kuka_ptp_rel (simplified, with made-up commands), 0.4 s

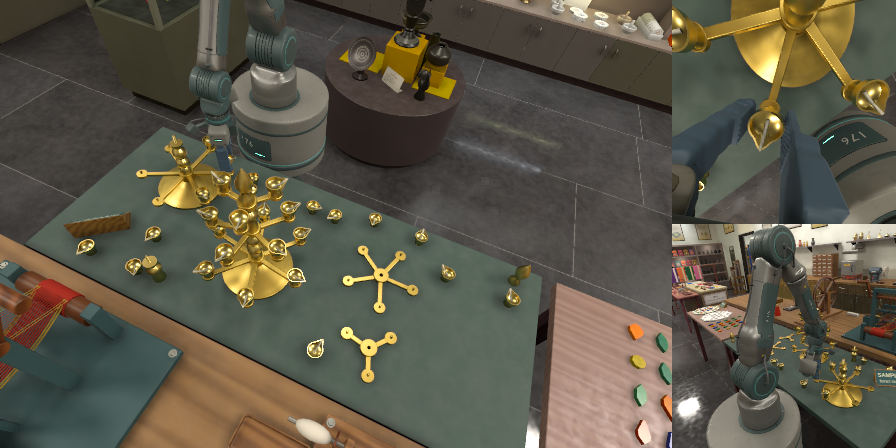R joints -13 14 141 -1 26 -116, 347 70 98, -2 -2 -100, -77 -64 3, 36. Torso joints 158. Base. Camera 874 710 878, -53 -26 -81, -54 84 9

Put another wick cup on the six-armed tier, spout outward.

PTP_REL {A1 -0.25, A2 1.86, A3 0.16, A4 -0.09, A5 -2.00, A6 0.35}
GRIP(32.9)
